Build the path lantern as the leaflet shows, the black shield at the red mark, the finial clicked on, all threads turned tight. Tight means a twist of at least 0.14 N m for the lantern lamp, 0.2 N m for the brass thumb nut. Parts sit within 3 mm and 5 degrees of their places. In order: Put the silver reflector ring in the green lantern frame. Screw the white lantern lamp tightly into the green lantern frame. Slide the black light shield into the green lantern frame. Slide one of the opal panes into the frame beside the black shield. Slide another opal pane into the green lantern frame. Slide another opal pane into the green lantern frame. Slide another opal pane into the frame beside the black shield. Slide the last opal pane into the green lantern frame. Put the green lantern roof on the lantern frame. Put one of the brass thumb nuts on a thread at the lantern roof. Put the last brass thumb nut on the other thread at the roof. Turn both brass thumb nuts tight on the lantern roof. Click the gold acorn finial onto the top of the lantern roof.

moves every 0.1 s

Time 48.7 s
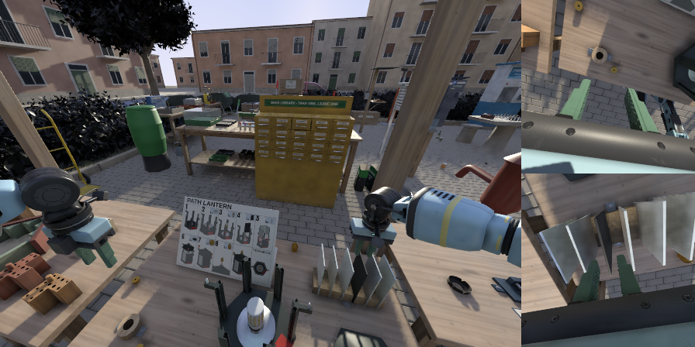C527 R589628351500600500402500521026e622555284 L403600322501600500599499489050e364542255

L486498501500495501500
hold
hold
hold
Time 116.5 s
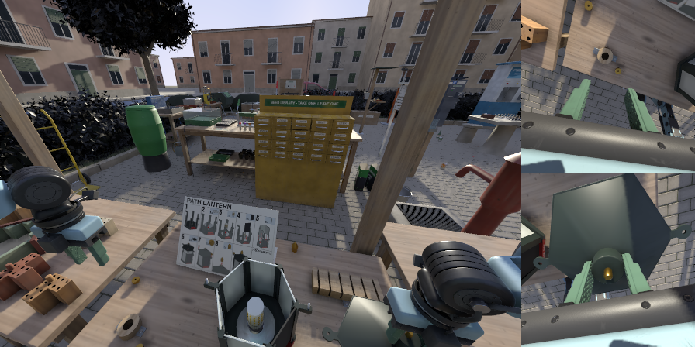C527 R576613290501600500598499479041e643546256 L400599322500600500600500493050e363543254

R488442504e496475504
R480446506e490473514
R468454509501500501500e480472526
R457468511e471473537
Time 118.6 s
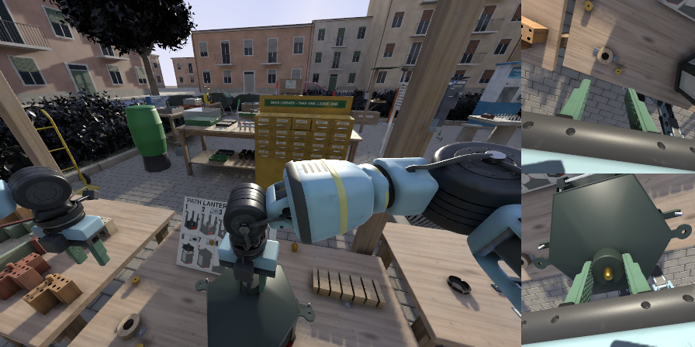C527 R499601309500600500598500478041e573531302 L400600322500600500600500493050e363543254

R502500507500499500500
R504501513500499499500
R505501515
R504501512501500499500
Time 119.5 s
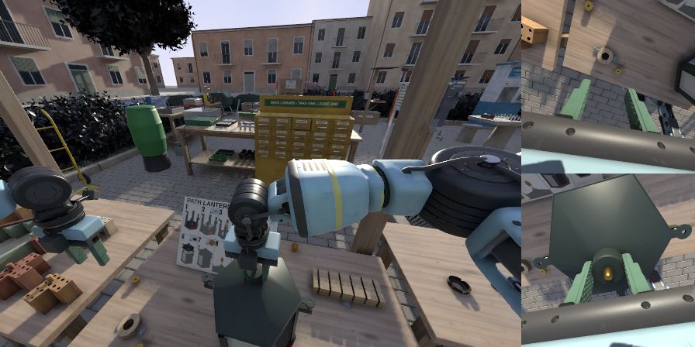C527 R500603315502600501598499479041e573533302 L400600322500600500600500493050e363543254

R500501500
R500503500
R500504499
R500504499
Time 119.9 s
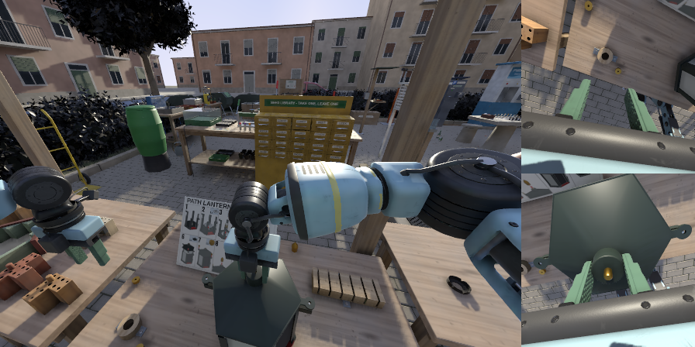C527 R500605315502600501598499479041e573533302 L400600322500600500600500493050e363543254

R500504500
R500504500
R500504500
R500505500
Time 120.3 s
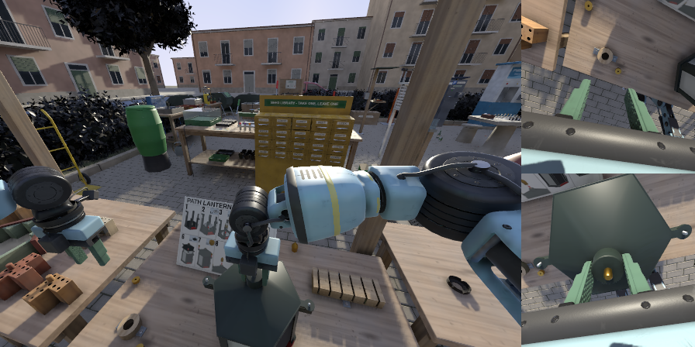C527 R500607315502600501598499479041e573535303 L400600322500600500600500493050e363543254

R500504500
R500504500
R500503500
R500503499
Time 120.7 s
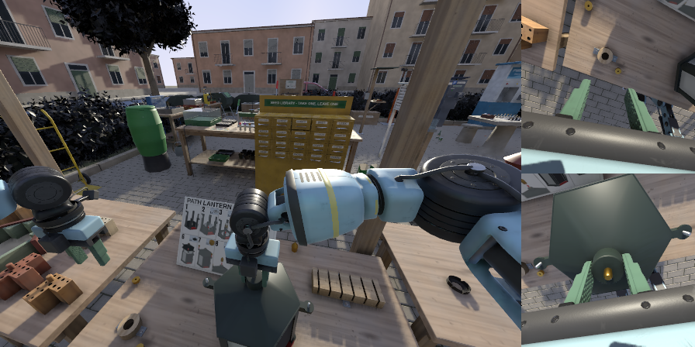C527 R500608316501600501598499479041e573536303 L400600322500600500600500493050e363543254

hold
R500499500
hold
hold
hold
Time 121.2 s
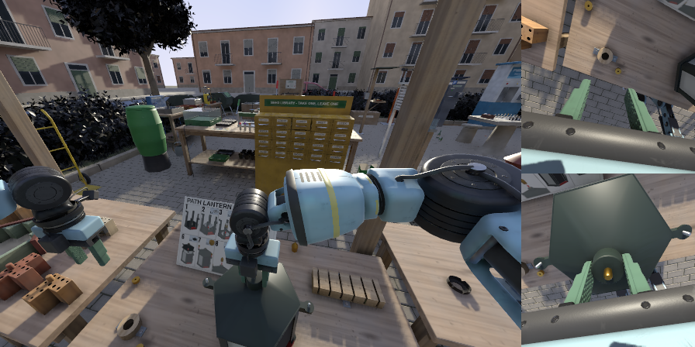C527 R500608316501600501598499479041e573536303 L400600322500600500600500493050e363543254

hold
hold
R500500500500500500519
hold
hold
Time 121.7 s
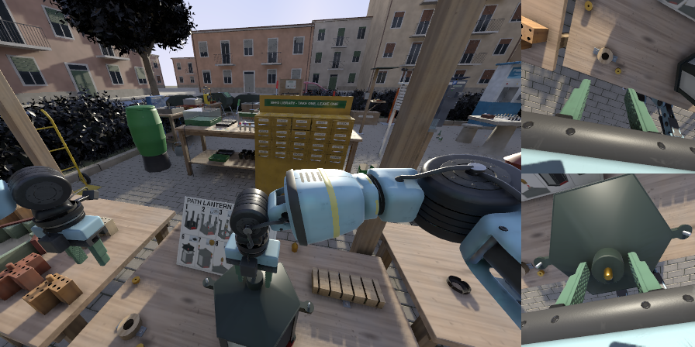C527 R500608316501600501598499479060e573536303 L400600322500600500600500493050e363543254

hold
R500494499 L501494499500499500500
R500484499 L501484498500496500500
R501474500500500500490 L507489491500490500500
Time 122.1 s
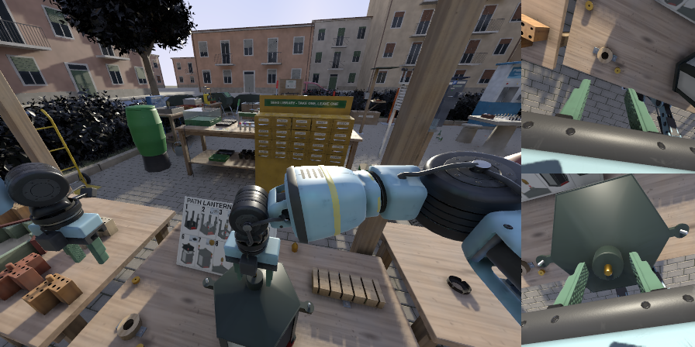C527 R500605315501600501598499479060e573534302 L400596322500600500600500496050e363542253

R502468500 L516509479500482500500
R512469500 L519530474500476500500
R531475500 L516545479500475500500
R546484500 L513553484499476500500
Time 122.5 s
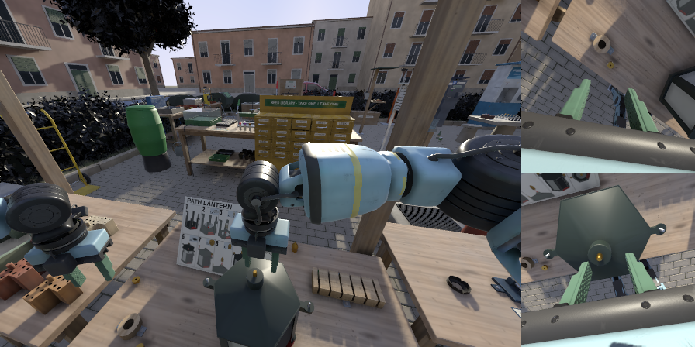C527 R507592315501600501598499479050e581528300 L407607313499600500596501528050e362546251

R555493501 L511555488500476499500e500508502
R557500500 L509555490500476499500
R557504499 L507555491500476500500
R557507499 L506557491500476500500
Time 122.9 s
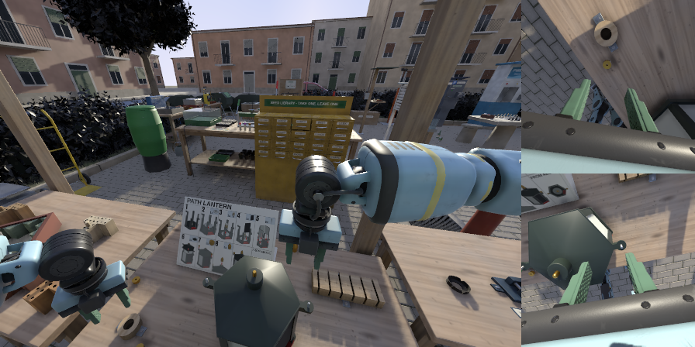C527 R531592316501600501598500480050e603529293 L411632308500600500580501560050e363551254

R558506499e547507473 L505556493500476500500
R558506499499500500500e544508470 L505554494500477500500
R558506499e540509468 L503551496500479500500
R557505500 L502542498501482500500e508518513
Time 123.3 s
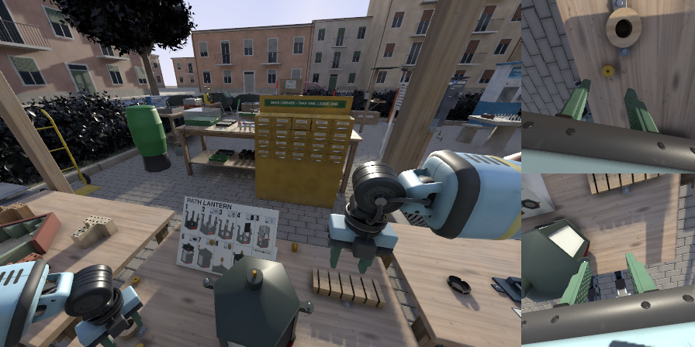C527 R556594315500600500598500480050e624532279 L413656305500600499555501584050e366557262

R557506499 L501532498501487500500
R557506499 L500519499500492500500
R558506499 L500507500
R558506499499500499500
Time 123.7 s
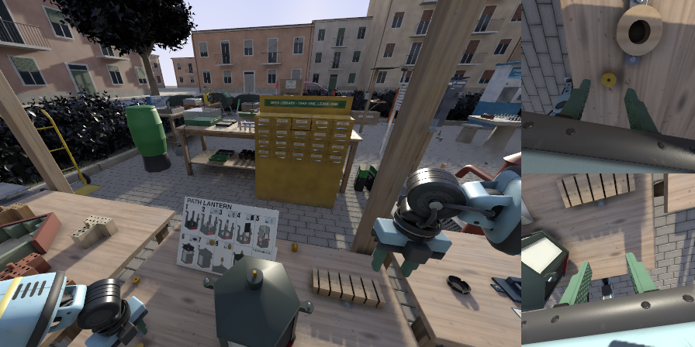C527 R581597315500600501598500480050e638539263 L413666304500600499543501590050e368562265

R558506499
R555506499 L500500500
R552505498e512507472
R543504499
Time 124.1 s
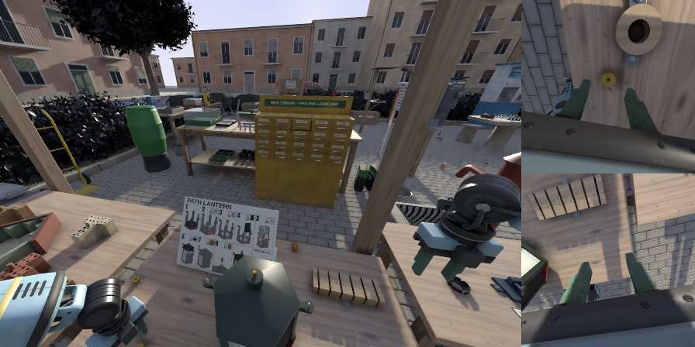C527 R605599315500600500598500480050e645544250 L413666304500600499543501590050e368562265

R531503500
R519502500
R508500500
hold
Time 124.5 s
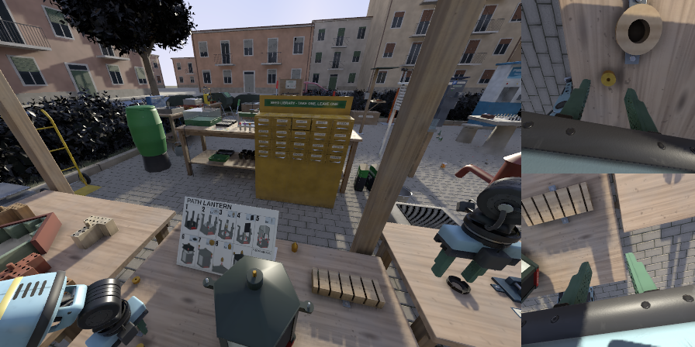C527 R615600315500600500598500480050e647545245 L413666304500600499543501590050e368562265

hold
hold
L500512500501500499492
R500500500 L501525500
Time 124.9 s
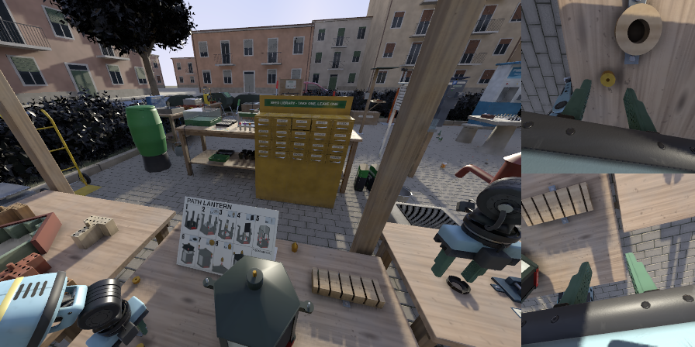C527 R614600315500600500598500480050e647545246 L414668304500600500543500590042e369563265

L500529500e506518506
L500525501
L500515500
hold
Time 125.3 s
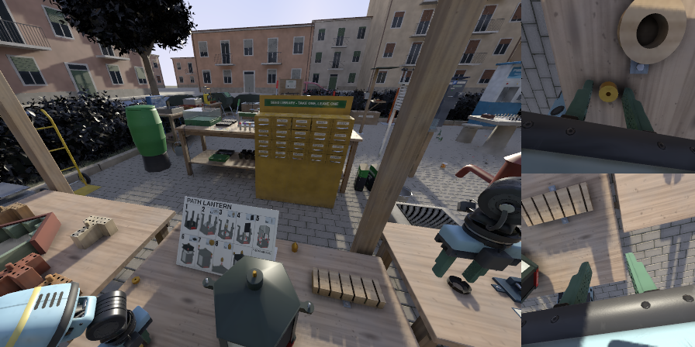C527 R615600315500600500598500480050e647545245 L414678304501600500543500590042e371568268

hold
L500500500500500500477
hold
hold
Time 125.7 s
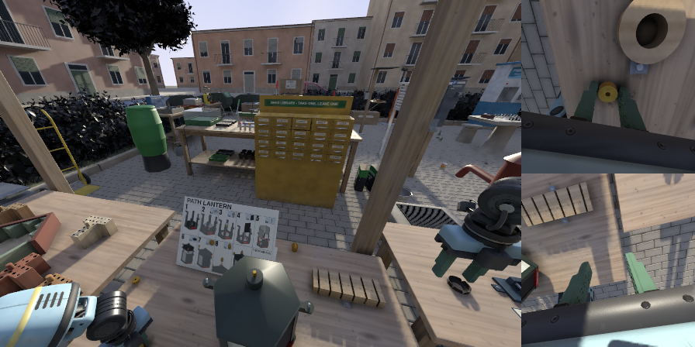C527 R615600315500600500598500480050e647545245 L414678304501600500543500590025e371569268

hold
hold
L500500500500500500493
L500500500500500500504
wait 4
L500488500
L501475499500499500500
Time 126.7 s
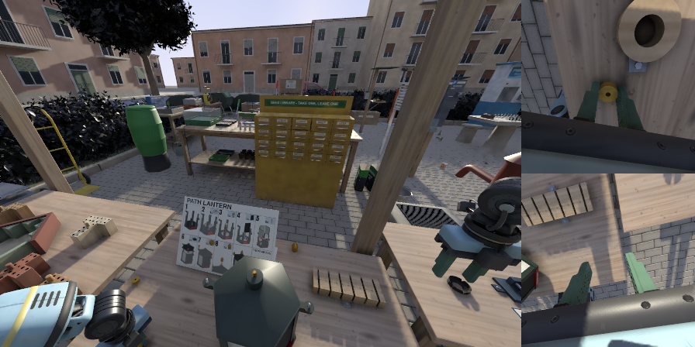C527 R615600315500600500598500480050e647545245 L414674304501600500543499590025e370568267

L505464499500495500500
L511457497500491500500
L520452495500484500500
L529451493500476500500
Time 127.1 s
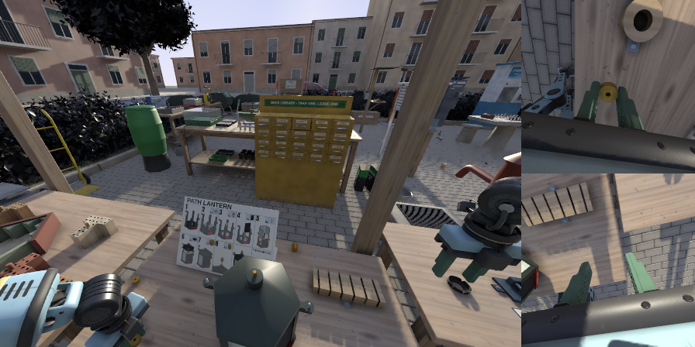C527 R615600315500600500598500480050e647545245 L420655303500600501525499597025e367562262

L535453492499471500500e503488508
L538457492499468500500
L541459492499465500500
L543461491500464500500
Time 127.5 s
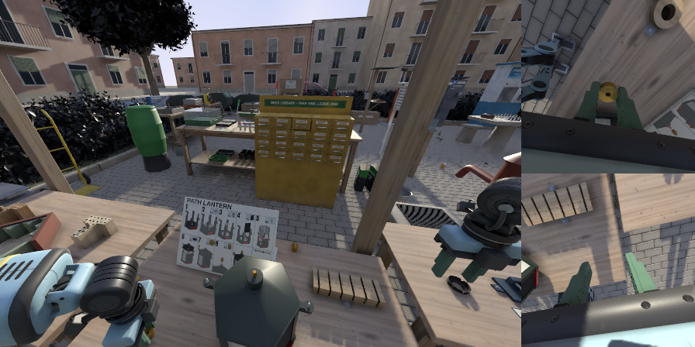C527 R615600315500600500598500480050e647545245 L438636299500600501476499597025e369558268

L545462491500463500500
L545462491500462499500e526488534
L546464493500462499500e530486536
L548466495499461500500e538486539
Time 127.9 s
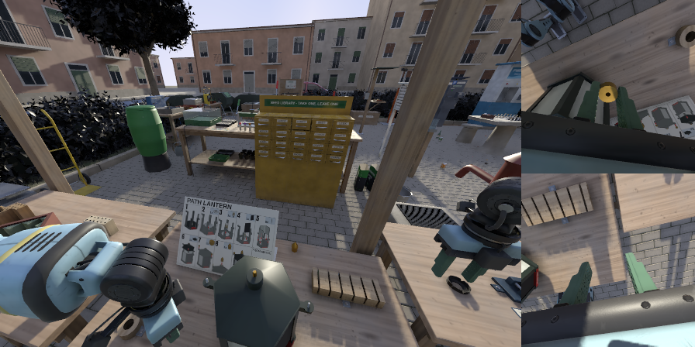C527 R615600315501600500598500480050e647545245 L458619296499600501427499569025e380553283

L550469497499461500500e544486539
L551470499500460499500e547485535
L552473502500460499500e550485530
L554476504500460500500
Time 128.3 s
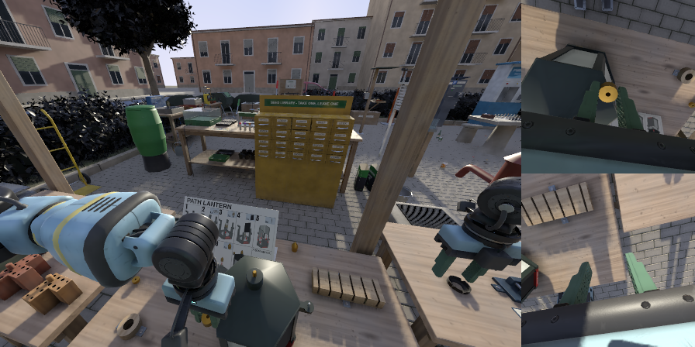C527 R615600315501600500598500480050e647545245 L481607296499600500401499516025e401547298

L556480507500460500500
L556484510501461499500
L556488514501461499500
L556492516500462499500e555491508
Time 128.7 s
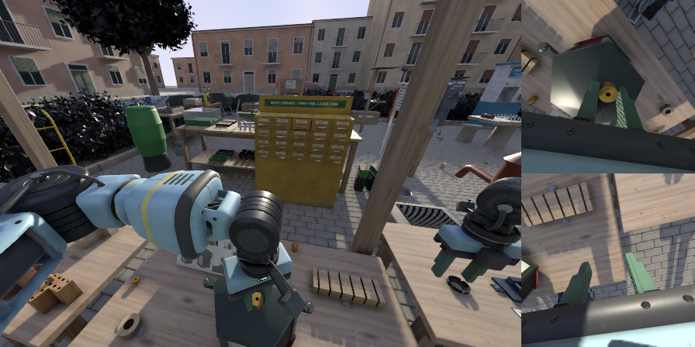C527 R615600315501600500598500480050e647545245 L506600301499600499409499457025e426542307

L557497517501463499500
L556503517501463499500
L550514515501467499500
L541523513501473499500
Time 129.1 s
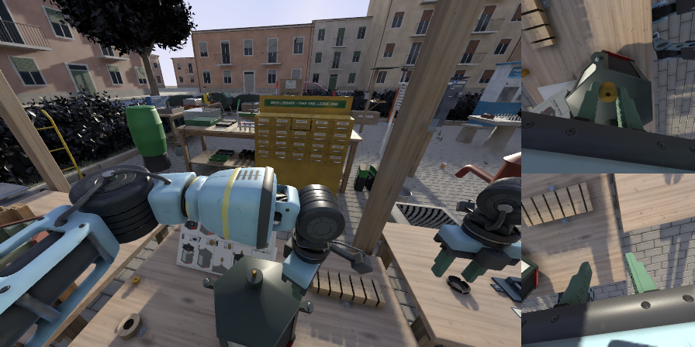C527 R614600315501600500598500480050e647545245 L529604308499600499442499418025e449542308

L525526509501483499500
L510524505501492500500
L502514503500497500500
L500505501
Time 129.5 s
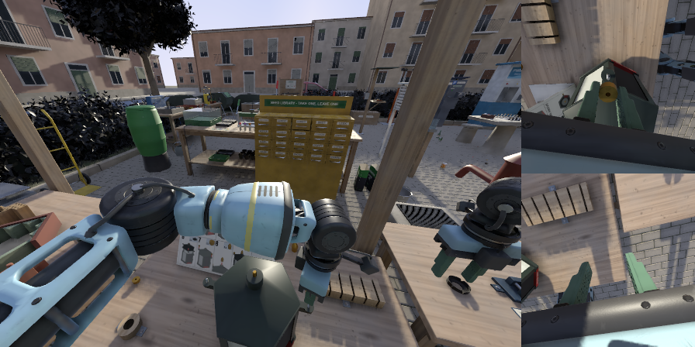C527 R615600315500600500598500480050e647545245 L534611310499600499453499412025e457548307

hold
hold
L500507500
L501514499e502504500
L501515499
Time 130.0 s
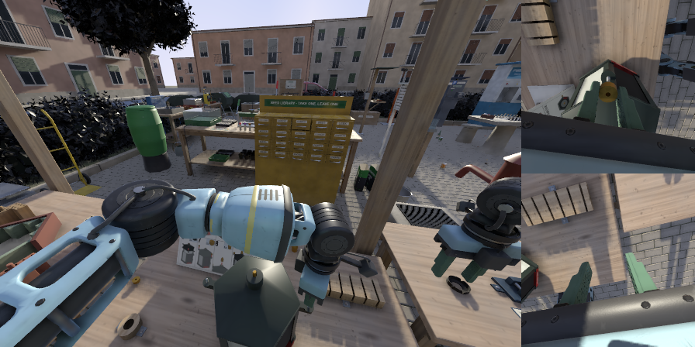C527 R615600315500600500598500480050e647545245 L534614309499600499452499412025e458549307

L500512500
L500508500
hold
hold
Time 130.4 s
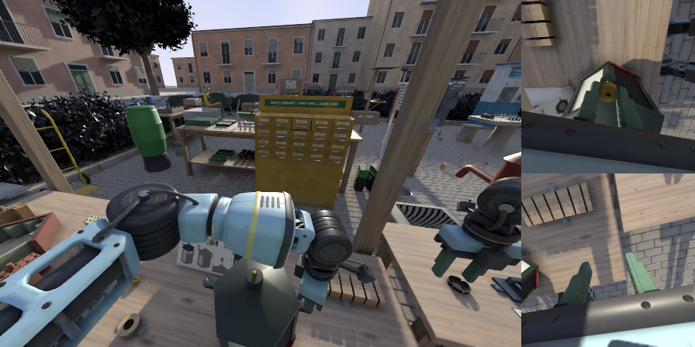C527 R615600315500600500598500480050e647545245 L534618309499600499452499412025e458550307

hold
L500501500
L500503500
L500505500
L500506500
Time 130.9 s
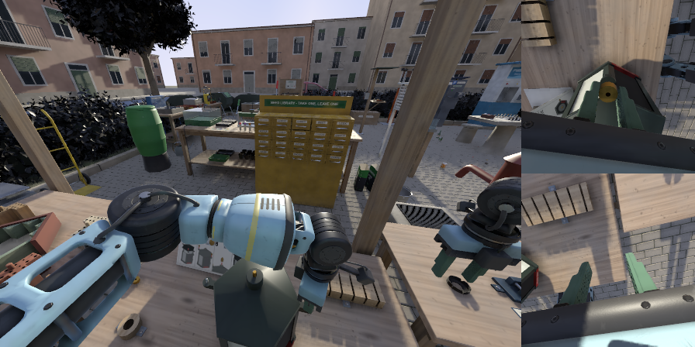C527 R615600315500600500598500480050e647545245 L534619309499600499452499412025e458551307

L500506500
L500506500
L500505500
L500504501
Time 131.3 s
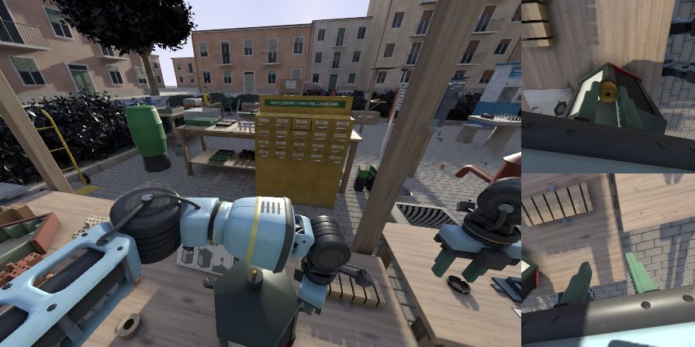C527 R615600315500600500598500480050e647545246 L534621309499600499452499412025e458552307

hold
L500500501
hold
hold
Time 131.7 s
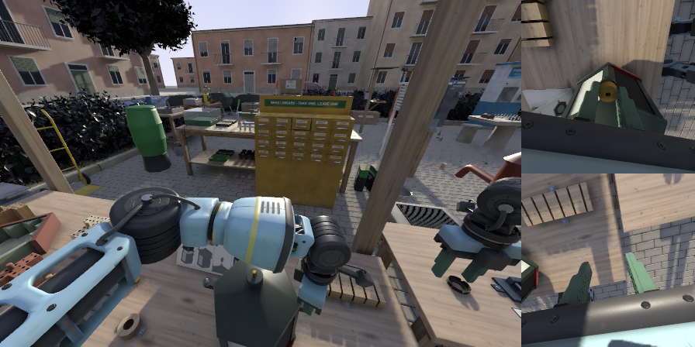C527 R615600315500600500598500480050e647545245 L534621309499600499452499412025e458552307

hold
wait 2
L500500501500500500511
hold
hold
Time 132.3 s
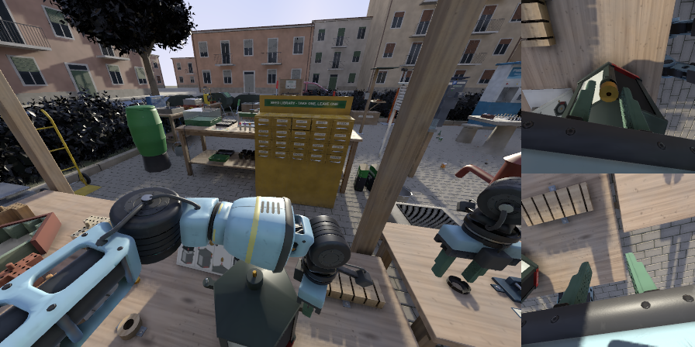C527 R615600315500600500598500480050e647545245 L534621309499600499452499412036e458552307

hold
L500498500
L500490500
L500480499
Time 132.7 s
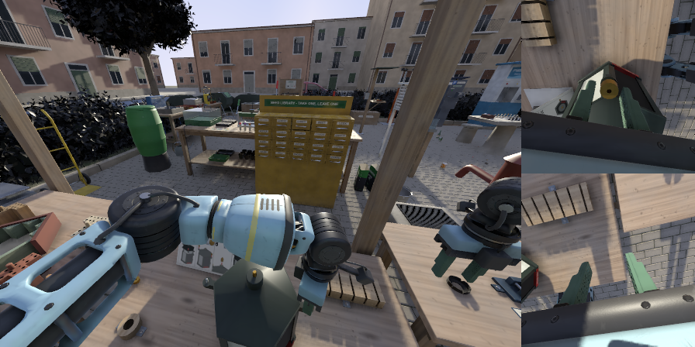C527 R615600315500600500598500480050e647545245 L534618309499600499452499412036e458552307

L500468499
L500459500
L500456500
L500459500e499476497
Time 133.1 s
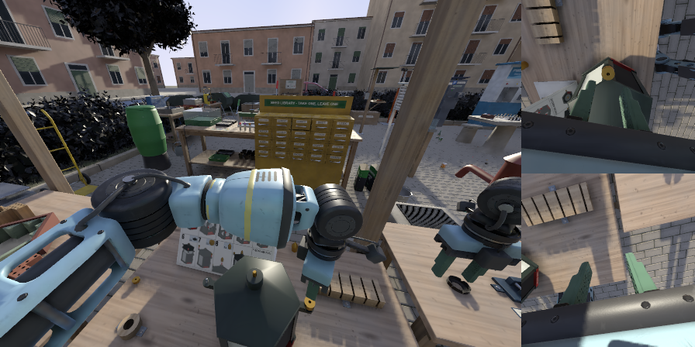C527 R615600315500600500598500480050e647545245 L534601309499600499452499412036e457544307

L500468500
L500478500
L500490499500500500500
L500496500
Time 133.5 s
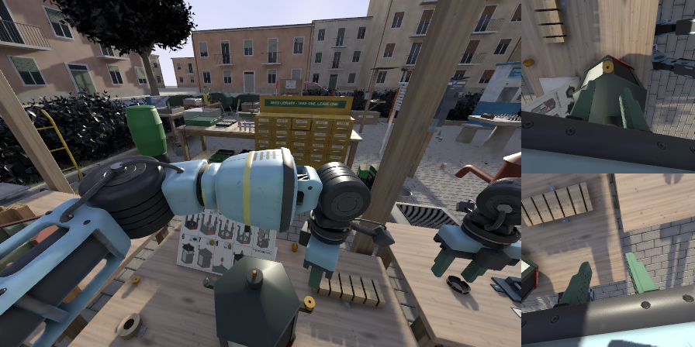C527 R615600315500600500598500480050e647545246 L534593309500600499452499412036e457538306

hold
hold
R500501500 L500501500
R500509500499500500500e501516502 L501509500499500500500e501520506
R499519500498500500500e503535505 L501519500e502545512
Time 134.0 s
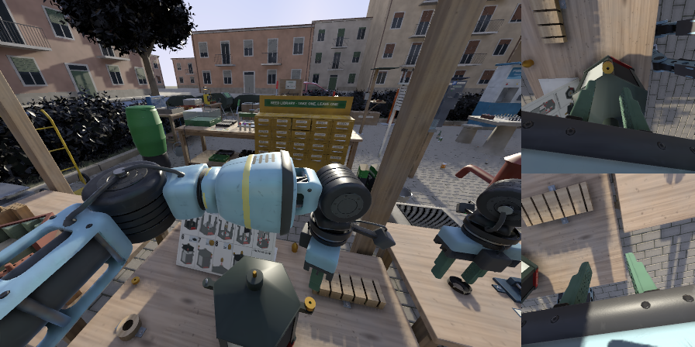C527 R614601314500600499598499480050e647545245 L534594308500600498452498412036e457539305

R500527499e503546504 L500527500498500500500e503559514
R501524500e503542501 L500524501500500500500e504555511
R500522500e502537501 L500522500e505551508
R499517500501500501500e502534501 L500517499e507546506
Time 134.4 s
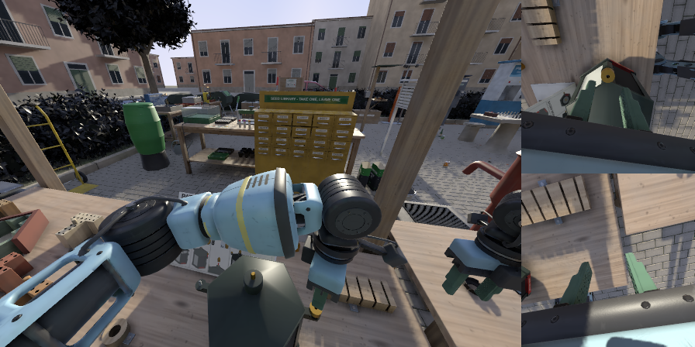C527 R614601306501600499598499480050e648553238 L534594300500600497453498412036e458553303

R500510501e501531501 L500510500502500500500e508540504
R500503501501500500500e501524501 L500504500e509531502
R500498500e500512501 L500499500e506515500
R500498500501500500500
